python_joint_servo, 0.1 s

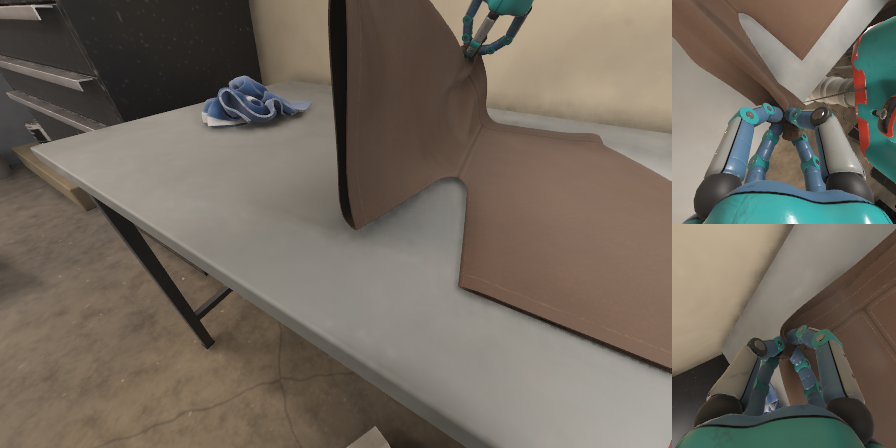R joints 61 96 -63 109 -116 60 102, 515 -525 937, 54 -26 -80, -33 81 -49, 3, tips 0 -3 123, 13 0 122, 0 14 121, -8 0 124. L joints 103 5 -58 61 -69 97 -71, 362 -140 1030, -35 -19 -92, -81 -43 39, 2, tips 0 10 122, 11 0 121, 0 -6 123, -10 0 123. Torso joints 378. Base. Head -29 40. Camera 153 -41 978, 67 -37 -64, -48 -88 0
right.servo_j([1.060, 1.675, -1.104, 1.899, -2.027, 1.043, 1.773])
right.gripper.move(0.003)
right.move_thumb(0.000, -0.003, 0.123)
right.move_index(0.013, 0.000, 0.122)
right.move_middle(0.000, 0.014, 0.121)
right.move_ring(-0.008, 0.000, 0.124)
left.servo_j([1.803, 0.091, -1.012, 1.065, -1.197, 1.698, -1.234])
left.gripper.move(0.002)
left.move_thumb(0.000, 0.010, 0.122)
left.move_index(0.011, 0.000, 0.121)
left.move_middle(0.000, -0.006, 0.123)
left.move_ring(-0.010, 0.000, 0.123)
torso.move(0.378)
base.move(0.000, 0.000, 0.000)
head.move(-0.501, 0.698)

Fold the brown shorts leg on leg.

right.servo_j([1.060, 1.668, -1.103, 1.894, -2.036, 1.039, 1.769])
right.gripper.move(0.000)
right.move_thumb(0.000, 0.022, 0.103)
right.move_index(-0.018, 0.000, 0.098)
right.move_middle(0.000, -0.017, 0.099)
right.move_ring(0.028, 0.000, 0.092)
left.servo_j([1.797, 0.100, -1.013, 1.075, -1.198, 1.696, -1.228])
left.gripper.move(0.000)
left.move_thumb(0.000, -0.012, 0.106)
left.move_index(-0.018, 0.000, 0.097)
left.move_middle(0.000, 0.026, 0.093)
left.move_ring(0.025, 0.000, 0.094)
base.move(0.000, 0.001, -0.012)
head.move(-0.499, 0.699)
